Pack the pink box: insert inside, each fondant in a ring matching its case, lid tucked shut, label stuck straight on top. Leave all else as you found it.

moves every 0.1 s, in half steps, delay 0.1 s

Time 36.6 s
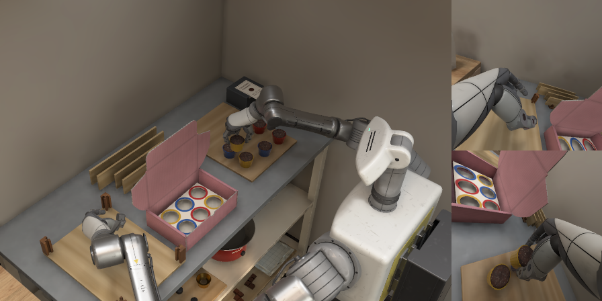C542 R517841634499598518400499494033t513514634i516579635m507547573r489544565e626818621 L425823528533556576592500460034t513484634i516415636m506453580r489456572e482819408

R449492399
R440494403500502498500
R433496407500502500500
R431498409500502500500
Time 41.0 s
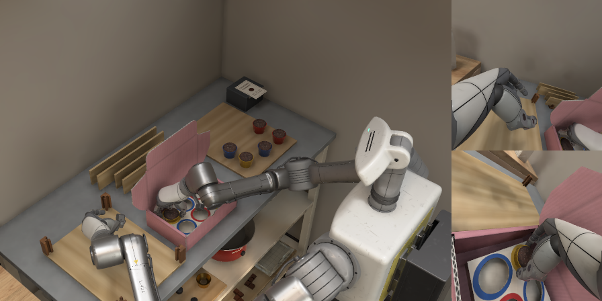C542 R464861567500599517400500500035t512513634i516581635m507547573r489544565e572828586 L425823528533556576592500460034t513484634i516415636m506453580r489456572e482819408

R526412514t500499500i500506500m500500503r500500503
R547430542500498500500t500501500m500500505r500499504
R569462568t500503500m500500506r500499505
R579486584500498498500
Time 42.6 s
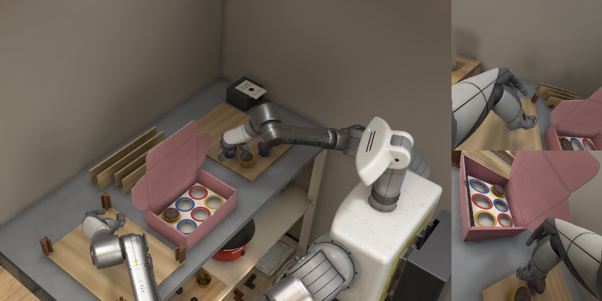C542 R518846625498598517400499492037t513514634i516587635m507547580r489543571e631820620 L425823528533556576592500460034t513484634i516415636m506453580r489456572e482819408

R580500586500498498500
R580500586500496500500
R579502584500496500500
R574506577
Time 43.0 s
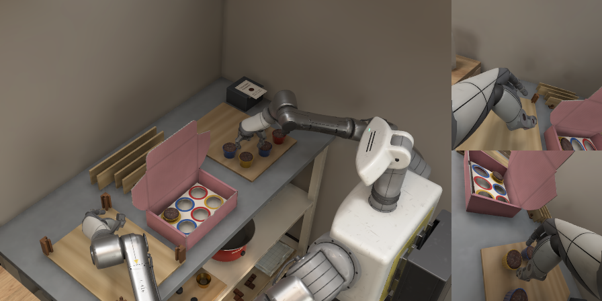C542 R534847643498598517401500489037t513514634i516587635m507547580r489543571e646813623 L425823528533556576592500460034t513484634i516415636m506453580r489456572e482819408

R563512567500498500500
R544520549
R527524528
R513516511
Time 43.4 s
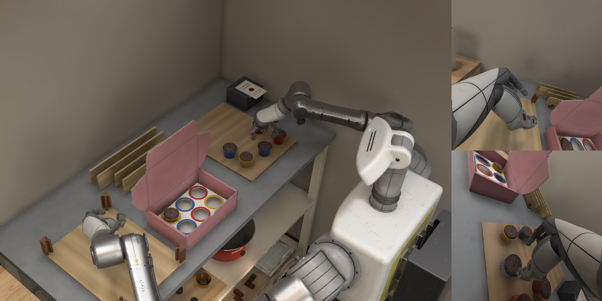C542 R546850656497599517401499488037t513514634i516587635m507547580r489543571e653811623 L426823528533556576592500460034t513484634i516415636m506453580r489456572e482819408

hold
hold
hold
hold
hold
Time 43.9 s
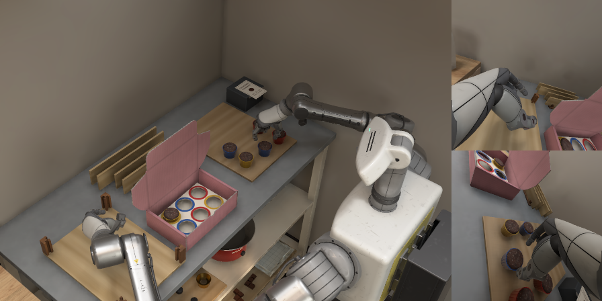C542 R547852657498599517401500488037t513514634i516587635m507547580r489543571e654811622 L426823528533556576592500460034t513484634i516415636m506453580r489456572e482819408

R499498496
R499498494
hold
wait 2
R501522498t499497500i500504500
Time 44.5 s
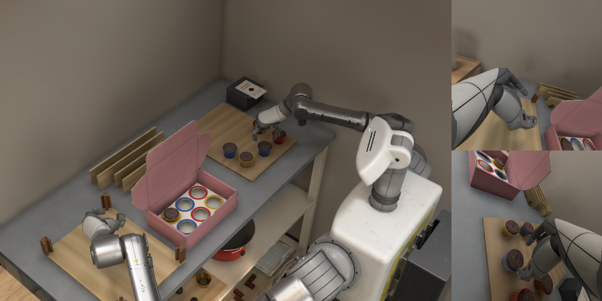C542 R546852656498599517401500488037t513514634i516587635m507547580r489543571e654811622 L426823528533556576592500460034t513484634i516415636m506453580r489456572e482819408

R503546495
R503554495
R501542498
R502524500
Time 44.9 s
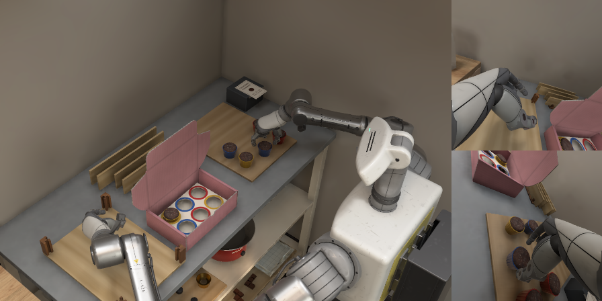C542 R546860656498599517401500488041t512511634i516591635m507547580r489543571e653815620 L426823528533556576592500460034t513484634i516415636m506453580r489456572e482819408

hold
hold
hold
Rt500502500i500496500
Rt501505500i500493500
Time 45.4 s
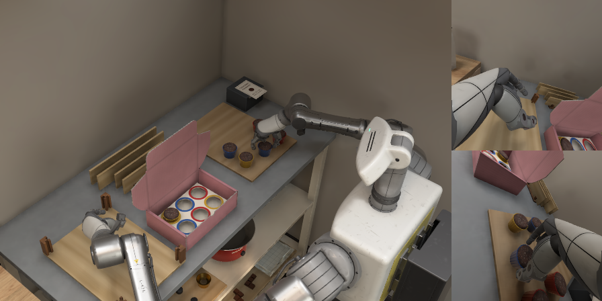C542 R546862656498599517401500488040t512512634i516589635m507547580r489543571e653816620 L426823528533556576592500460034t513484634i516415636m506453580r489456572e482819408

Rt501508500i500490500
Rt501509500i500489500
Rt501508500i500495500
Rt499498500i500498500
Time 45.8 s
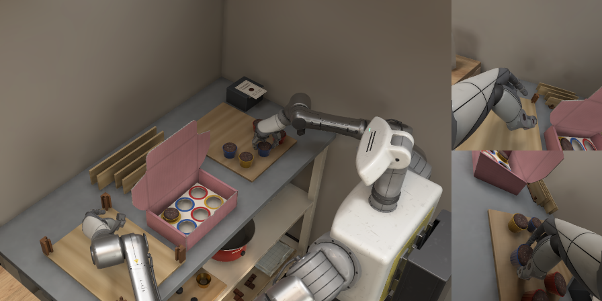C542 R546862656498599517401500488032t513517635i516582636m507547580r489543571e653816620 L426823528533556576592500460034t513484634i516415636m506453580r489456572e482819408

Rt499501499i501496499m500500497r500501497
Rt499500499i501495499r500500497
R501486498t500506499i501493499m500500496r500500497
R501462498i500495500m500500497r500500497
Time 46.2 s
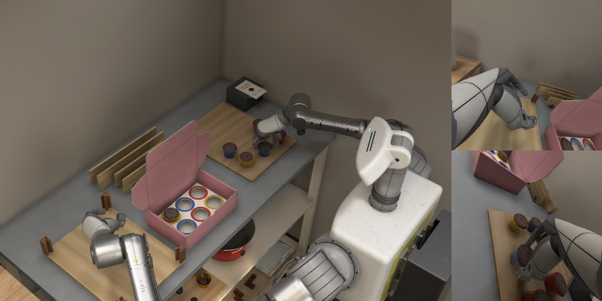C542 R546862656498599517401500488033t513515634i517581635m507547577r489543568e654816620 L425823528533556576592500460034t513484634i516415636m506453580r489456572e482819408

R496434493t500507500m500500497
R488416482t500506500m500500497r500501498
R468422462r500501498
R446448439
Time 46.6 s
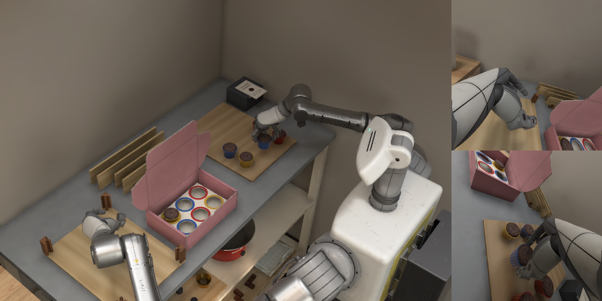C542 R542846651498598517401500488032t513516634i516581636m507547573r489545565e652810623 L426823528533556576592500460034t513484634i516415636m506453580r489456572e482819408

R428472420
R422486414
R422490414
R424492413
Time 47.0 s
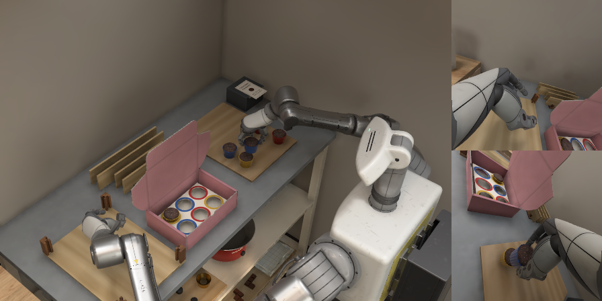C542 R526844634498599517401500488032t513516634i516581636m507547573r489545565e638814623 L425823528533556576592500460034t513484634i516415636m506453580r489456572e482819408

R424492411
R424492413
R422492414
R422492414
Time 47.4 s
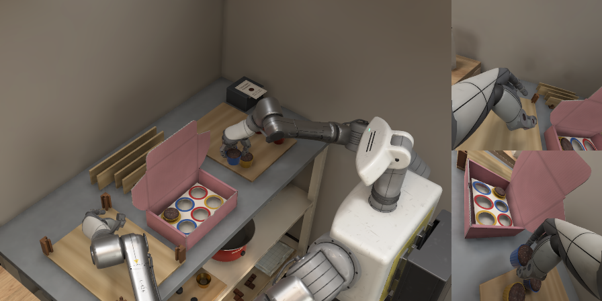C542 R512843618498598517401500488032t513516634i516581636m507547573r489545565e621819620 L425823528533556576592500460034t513484634i516415636m506453580r489456572e482819408

R424492413
R426490413
R424490413
R424492415
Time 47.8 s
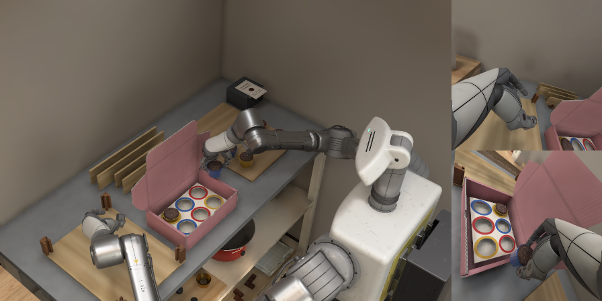C542 R496841601498598517401500488032t513516634i516581636m507547573r489545565e602821614 L425823528533556576592500460034t513484634i516415636m506453580r489456572e482819408

R424494415
R425498417
R433516434
R447544459
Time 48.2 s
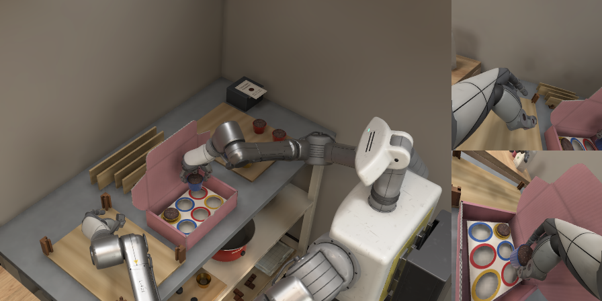C542 R480842584499599517401501488032t513516634i516581636m507547573r489545565e585821605 L425823528533556576592500460034t513484634i516415636m506453580r489456572e482819408

R467558483
R484552500
R495534505
hold
